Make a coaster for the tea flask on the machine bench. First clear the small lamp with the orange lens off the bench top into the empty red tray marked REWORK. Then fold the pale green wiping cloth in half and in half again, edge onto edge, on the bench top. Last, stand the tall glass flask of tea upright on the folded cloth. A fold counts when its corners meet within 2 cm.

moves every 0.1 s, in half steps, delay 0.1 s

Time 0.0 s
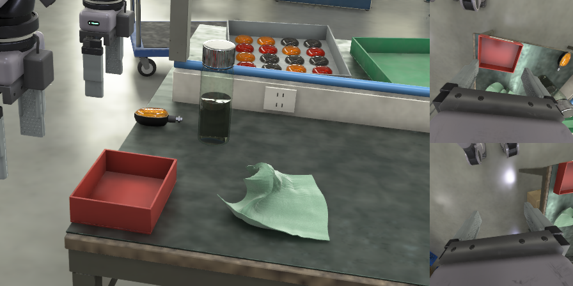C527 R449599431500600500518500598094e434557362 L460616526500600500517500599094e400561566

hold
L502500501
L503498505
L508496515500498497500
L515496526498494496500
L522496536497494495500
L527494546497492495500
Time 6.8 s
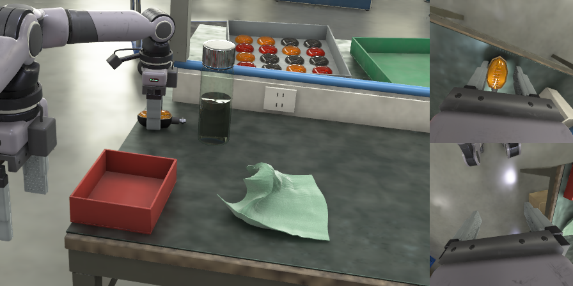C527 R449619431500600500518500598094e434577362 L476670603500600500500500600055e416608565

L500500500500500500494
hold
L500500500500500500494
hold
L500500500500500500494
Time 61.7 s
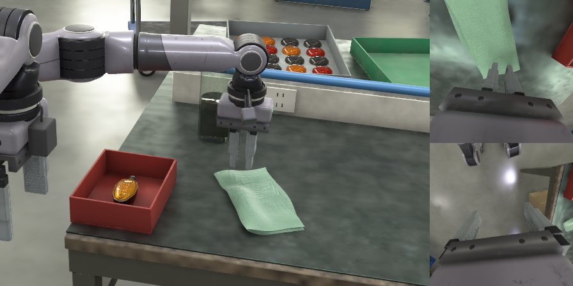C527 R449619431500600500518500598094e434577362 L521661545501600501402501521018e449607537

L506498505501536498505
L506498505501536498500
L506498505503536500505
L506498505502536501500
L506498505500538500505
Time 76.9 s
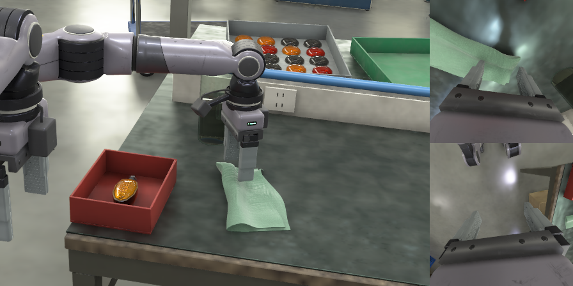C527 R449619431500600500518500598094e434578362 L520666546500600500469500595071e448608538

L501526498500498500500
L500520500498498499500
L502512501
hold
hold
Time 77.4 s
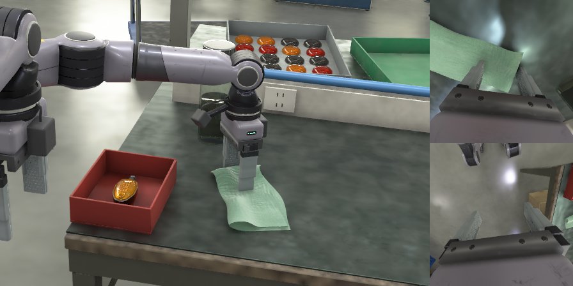C527 R449619430500600500518500598094e434577362 L520670546501600498467503594071e448610537

hold
hold
L499508502503500503492
hold
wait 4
L499508502502498501490
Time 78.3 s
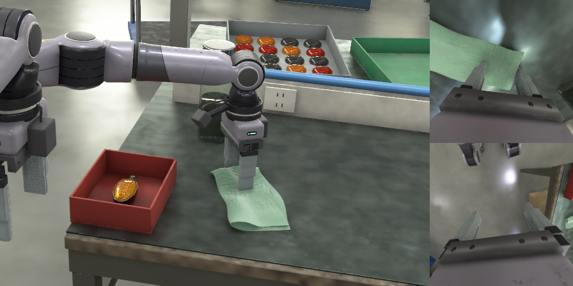C527 R449619430500600500518500598094e434578362 L520670546501600498467502594063e448610537

L501508498502498501490
L501508496
L502508494
L504508493502502501497
hold
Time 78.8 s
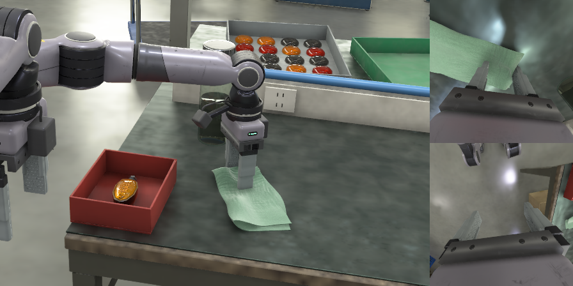C527 R449619430500600500518500598094e434577362 L521670545501600498466502594053e449610537

L502510494499500502500
L501510493499500502496
L501510496500500500493
hold
hold
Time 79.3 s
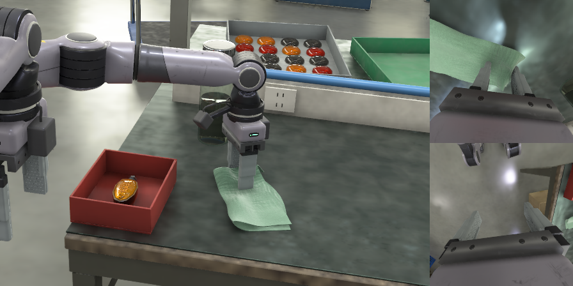C527 R449619430500600500518500598094e434577362 L521670544502600497467503594044e449610536

hold
L500510500502500501493
L501510496
L501510496
L501510493
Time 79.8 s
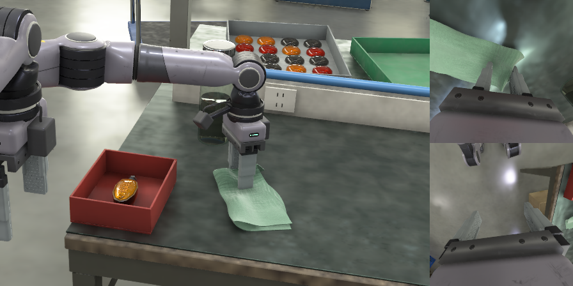C527 R449619430500600500518500598094e434577362 L521670544502600497466504594037e449610536

L502510491
hold
hold
hold
L501510496499502502495
hold
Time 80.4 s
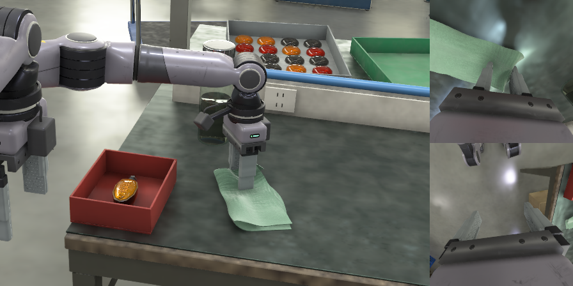C527 R449619430500600500518500598094e434577362 L522670543502600497466503594037e449610536

L502510491
L503510490500500500500
L502510491500500500495
L503510490497500500500
L502510491497500500495
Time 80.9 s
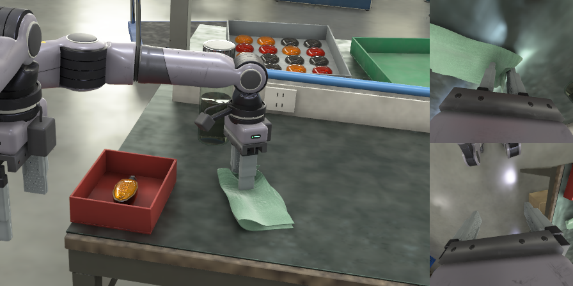C527 R449619430500600500518500598094e434577362 L522670542502600496467505594027e449611536

L502508488
L502508491502500501495
L503508490
L502508491503502503495
L502506491
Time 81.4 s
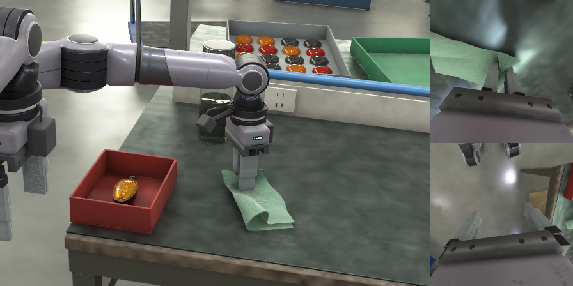C527 R449619430500600500518500598094e434577362 L523670540502600495466505594016e450611535

L501506493502500501495
L502504494502500501500
L501504498502500501496
hold
L500506497500502500497
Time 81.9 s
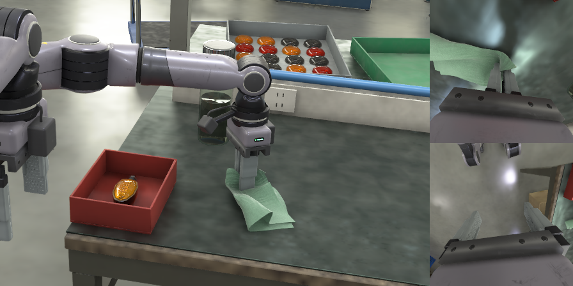C527 R449619430500600500518500598094e434577362 L523669539501600497466503594010e451610534

hold
L500504497500500500497
hold
hold
hold
L501494496503502500500
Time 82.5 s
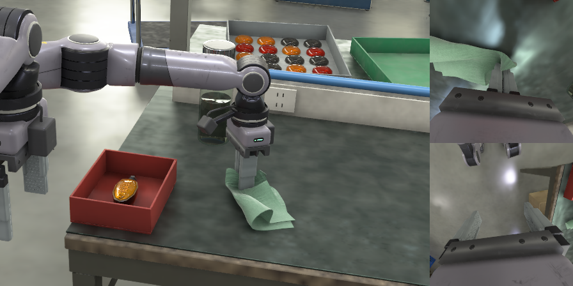C527 R449619431500600500518500598094e434577362 L523669539502600498466503594006e450610534

L502482494507504501500
L503466490516506500500
L505458481523508501500
L507458472527510502500
L511464462530510504500
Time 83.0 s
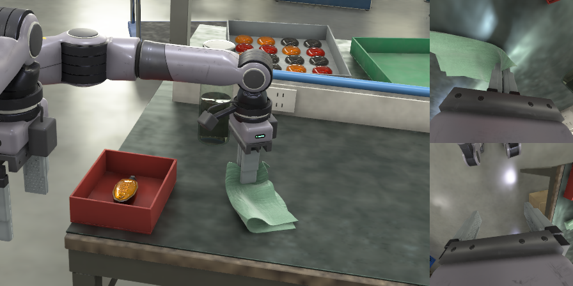C527 R449619431500600500518500598094e434577362 L524663537502600508470493595006e450607534

L510474456533506507500
L510482456532504508500
L508490465526502506500
L505494478517500504500
L503498490
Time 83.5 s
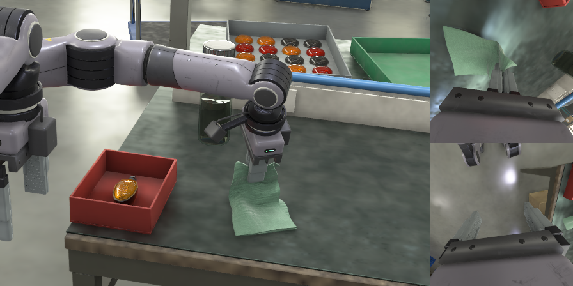C527 R449619431500600500518500598094e434577362 L526657526498594535477466591006e456604522

hold
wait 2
L500500500
hold
L501504490503500500500
L504510480504500501500
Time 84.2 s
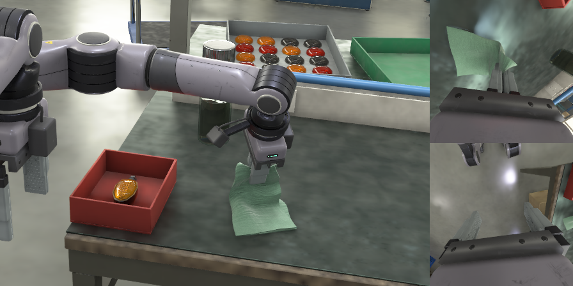C527 R449619431500600500518500598094e434577362 L527657525497592538476462590006e457604519

L507520467506502502500
L508526462506500502500
L505524465503500500500
L505518475
L503512487
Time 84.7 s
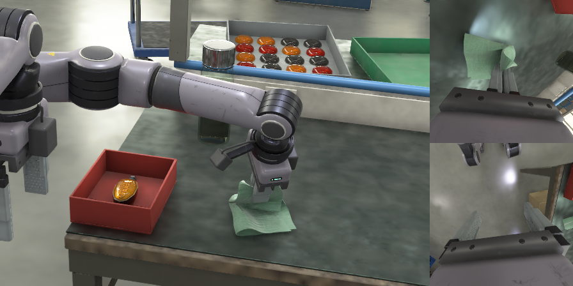C527 R449619431500600500518500598094e434577362 L528662516497591541477459588006e460607510

hold
hold
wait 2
L500502500496500499500
L501504498490500497511
L503506497481500495500e496490530
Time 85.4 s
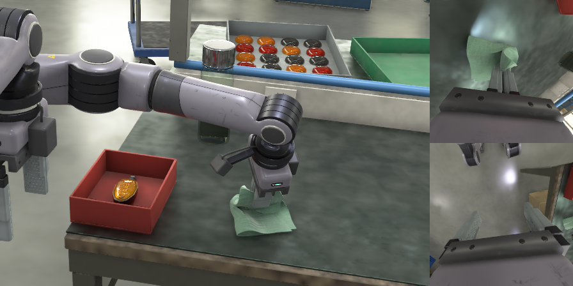C527 R449619430500600500518500598094e434577362 L528663516497591540477460589006e460608510

L502508494474500494531
L503510490471500494500
L503512484470500493540
L504508483471500491528
L506504484471500491518
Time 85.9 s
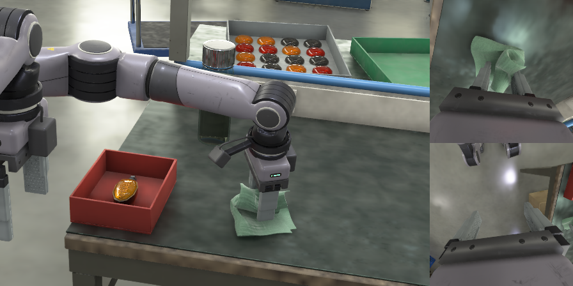C527 R449619430500600500518500598094e434577362 L529665513502598519476482595046e457607519

L506502487477500494500
L503502490485500496500
hold
hold
L500502500
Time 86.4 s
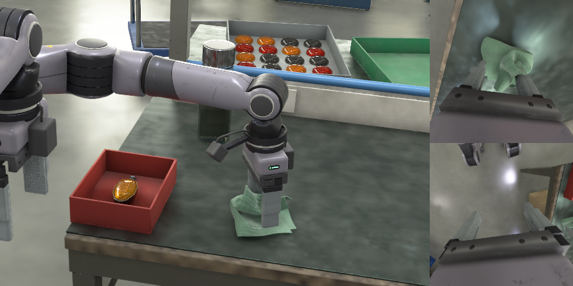C527 R449619431500600500518500598094e434577362 L530666510507600502475499597064e455609525

hold
hold
hold
L501494493
L500486484
L499480476497500500500
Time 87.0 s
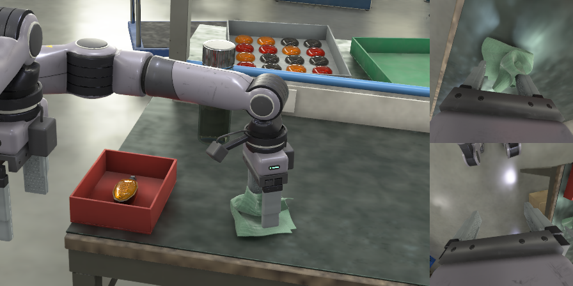C527 R449619431500600500518500598094e434577362 L530665509507600502475499597064e455608524

L499480473496500499500
L501484467494500498500
L503488466493500499500
L503490469493500499500
L503494474494500498500
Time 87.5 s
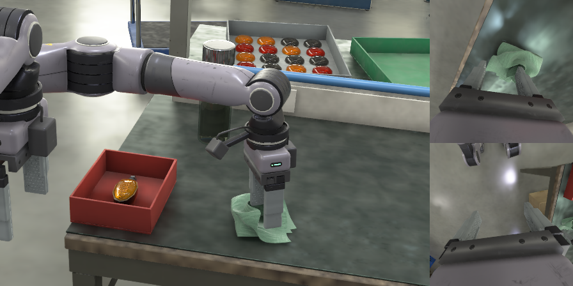C527 R449619431500600500518500598094e434577362 L530661501507600498475504597064e456607523

L503496484496500499500
hold
L500500500
hold
L499498502
L499490502
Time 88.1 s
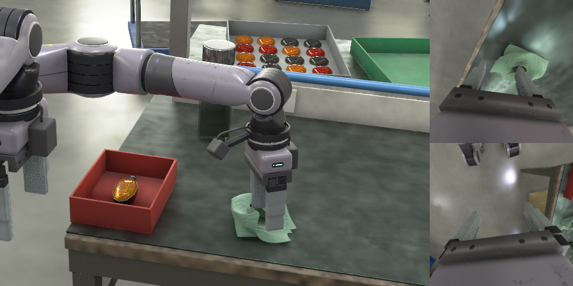C527 R449619431500600500518500598094e434577362 L530660499508600495475506597064e456607522

L497480503501500498500
L492470509504500495500
L483466517506500492500
L476468529507498485500
L471474535508498481500
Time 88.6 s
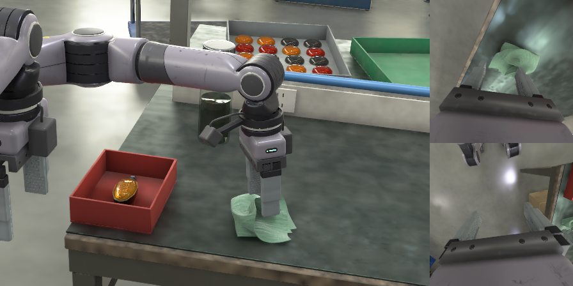C527 R449619431500600500518500598094e434577362 L528653501513599499475504597064e454605527

L473482532507498482500
L482488522505500488500e472488539
L491494511e487494518
Le496500505
L500502500500500500500
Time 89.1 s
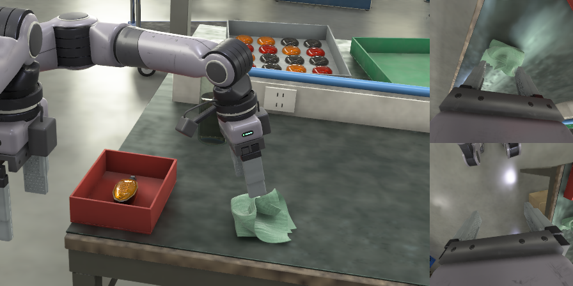C527 R449619431500600500518500598094e434577362 L523649507524597503475503597064e446603541

L501500498
hold
hold
L500500500
L504502498500504500489
L514506493502508501500
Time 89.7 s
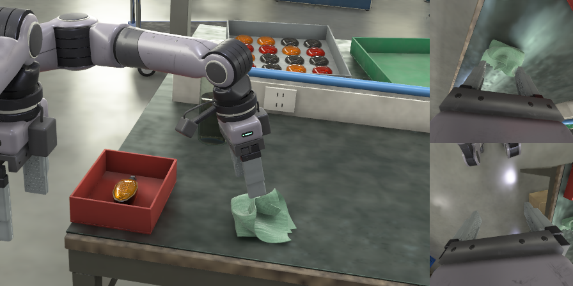C527 R449619431500600500518500598094e434577362 L523650507524597503475503597064e446603541

L529510487502516504461
L542516481503526505500
L550524477503532505460
L550534477503532505473
L540544484502526504500
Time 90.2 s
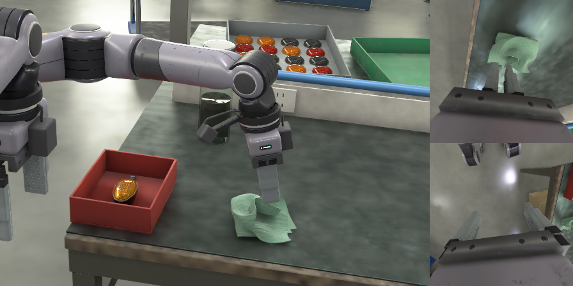C527 R449619431500600500518500598094e434577362 L532654503520598500495500600002e453604530

L525552492502518504500
L511554499500510503500
L504548501
L502538501500502500500
L500528500
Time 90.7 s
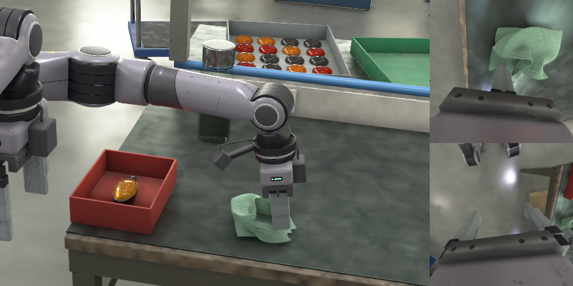C527 R449619431500600500518500598094e434577362 L537667501517598499507500600000e457610519

L500518503500498500500
L499508510500490500500
L499508517502482501500
L498508527502474501500
L497508534502468501500
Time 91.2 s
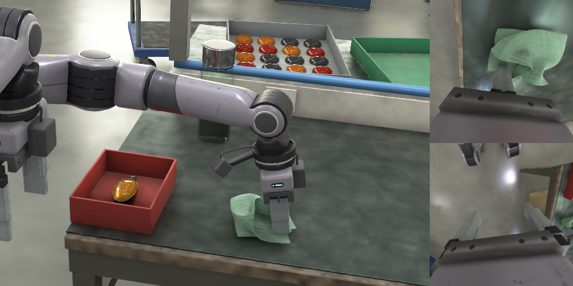C527 R449619430500600500518500598094e434577362 L537669503518598500500500600000e457611519

L497508534500466500500
L497506531500470500500e499494510
L497506526502476501500
L497506519502484501500
hold
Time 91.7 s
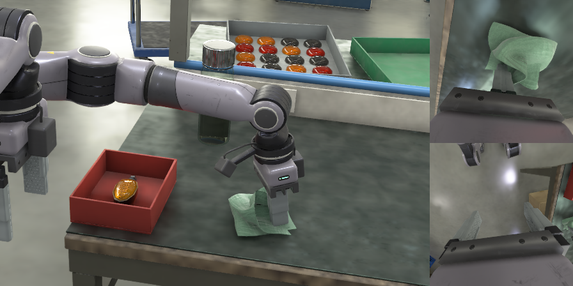C527 R449619430500600500518500598094e434578362 L537669509517598504475500597000e457610520

hold
L499508504
hold
L499506507
L501506514502498501500
L503506518
L502506520502496501500
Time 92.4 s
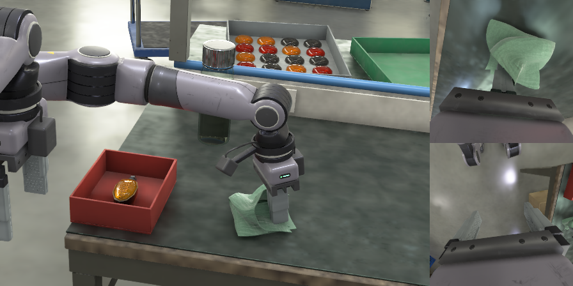C527 R449619430500600500518500598094e434577362 L537669511517599504473500596000e457610520

L503502515
L502492510
L502478501501500498500
L500464497
L497452495500502497510
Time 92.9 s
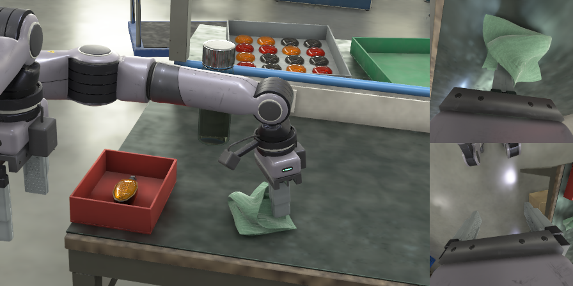C527 R449619431500600500518500598094e434577362 L538666513517598505472500596000e457609520

L494448492501504496509
L483450489501504496531
L467456486499504494500
L453466484498502493540
L446474484497500495540e463486563
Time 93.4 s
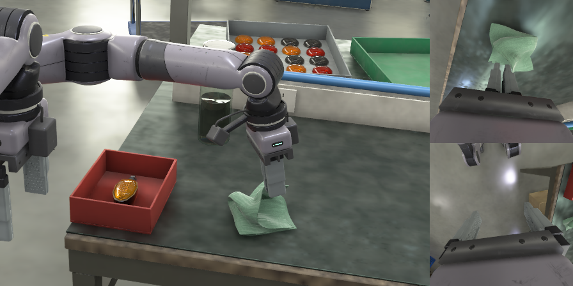C527 R449619430500600500518500598094e434577362 L533653510521598505475501597012e453605529

L450482485497500497538
L462488489497500497500
L477494494
L490498497
hold
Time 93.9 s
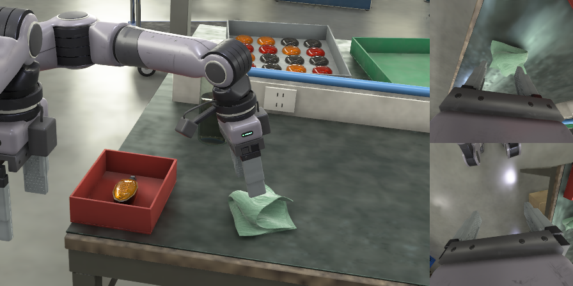C527 R449619431500600500518500598094e434578362 L523650508525597503475503597065e446603541

hold
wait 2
L507502495501496498500
L516506490505490494500
L527510481509484489500
L535512477512476486500
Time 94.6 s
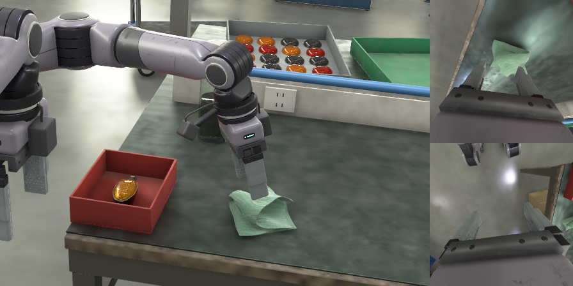C527 R449619431500600500518500598094e434578362 L524650506526596505472503596065e447603539

L540514474511472483500
L541516472511472483500
L539514472513472485500
L539512472513472485500
L539514472513472482500
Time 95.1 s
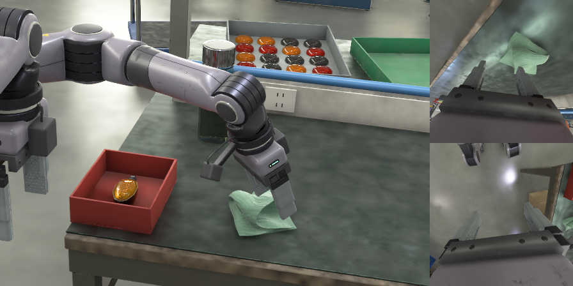C527 R449619431500600500518500598094e434578362 L534654499535591522450498586065e454604527

L539514472513472482500
L537514474513472485500
L536510475513474485500
L528510479509480486500
L517506486505488491500
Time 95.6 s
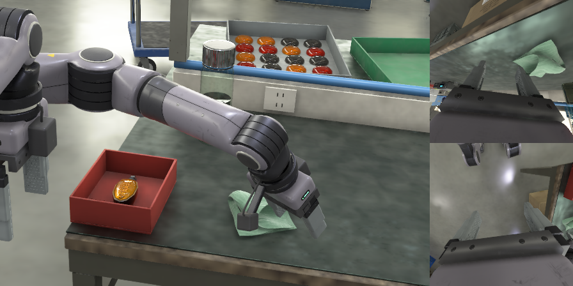C527 R449619431500600500518500598094e434578362 L544657492540582542429499570065e460607506

L508502494
L504500498501498498500
hold
hold
L494498508496502505495
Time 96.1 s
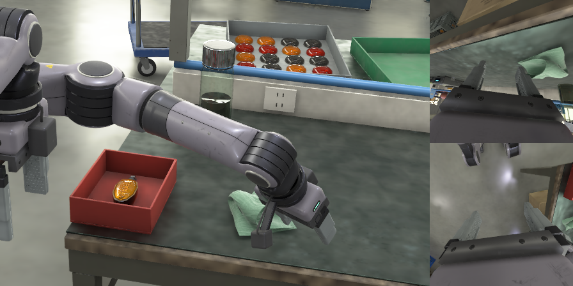C527 R449619431500600500518500598094e434578362 L547658490541579546425500566065e461609499

L490496515491502508482
L484490526483504514500
L476488532478506521469
L471486538475506524500
L471488538475506524487
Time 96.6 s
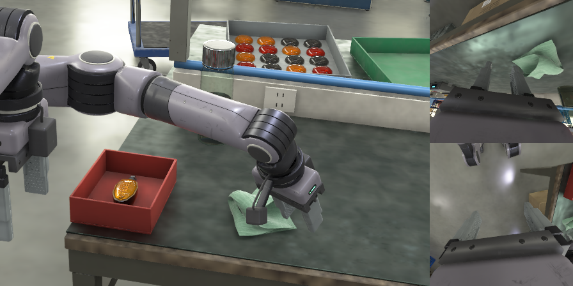C527 R449619430500600500518500598094e434578362 L543656495534587536427500568034e460607508

Re500498500 L471486538472506524500e491484539
L471484538472506524488
L470484540475504524500
L469490537475504524492
L472502534478504521500
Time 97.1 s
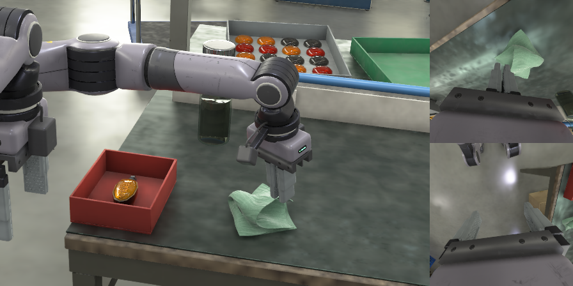C527 R449619431500600500518500598094e434577362 L535652505514598513431501572008e458603517

L474518528482504519500
L480534517491504514500
L486540504496504507500
L491536498500506503500
L492532494502510501500
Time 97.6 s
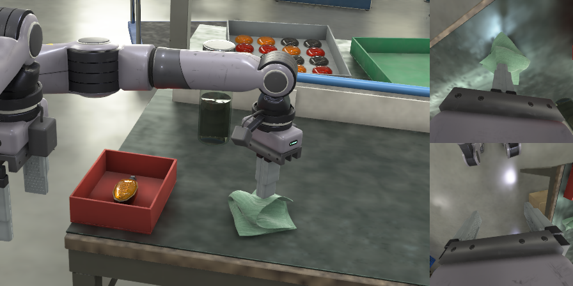C527 R449619431500600500518500598094e434577362 L530658511500600500433500575000e458606518

L495528491500512500500
L493526489500512500500
L491526490500514500500
L489526488500516500500
L491522490500516500500
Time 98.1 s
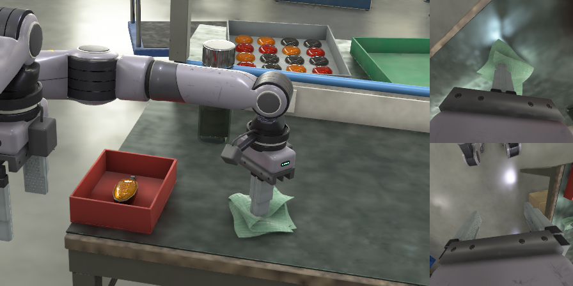C527 R449619431500600500518500598094e434577362 L528665509500600500442500581000e456610521

L492518491500512500500
L495512496500508500500
L498506499
L500504500
hold
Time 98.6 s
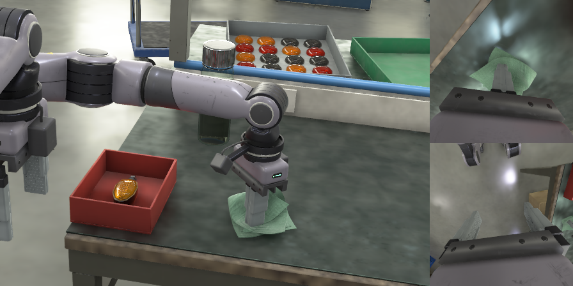C527 R449619430500600500518500598094e434577362 L526669507500600500450500587000e455612523

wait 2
L502502501500492500500
L502502501500486500500
L502502501500478500500
L502504501500470500500
L503502500500464500500
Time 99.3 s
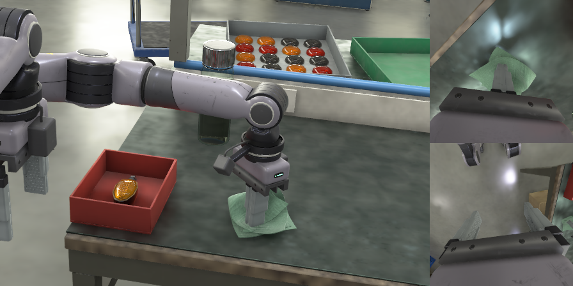C527 R449619431500600500518500598094e434577362 L526669507500600500440500580000e456612523

L503502500502462501500
L503502500500464500500e504496495
L504502498500466500500
L503502500500472500500
L501502498500480500500
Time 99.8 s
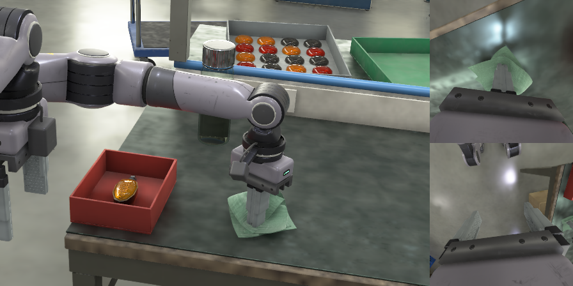C527 R449619431500600500518500598094e434577362 L527669507500600500420500560000e456612522

hold
L500502500500496500500
hold
hold
L501492498500504500500
L501480498500508500500
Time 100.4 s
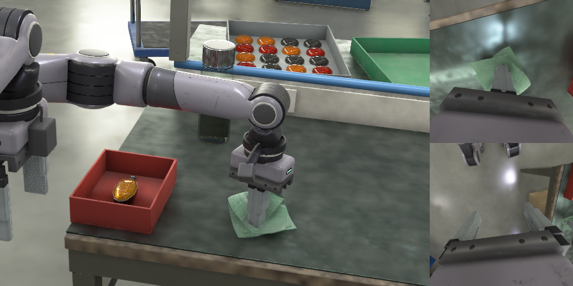C527 R449619431500600500518500598094e434577362 L527669507500600500415500553000e456612522

L504468498501516498500
L507462498503524497500
L511466496504528495500
L512476495505532494500
L515482494508532491500
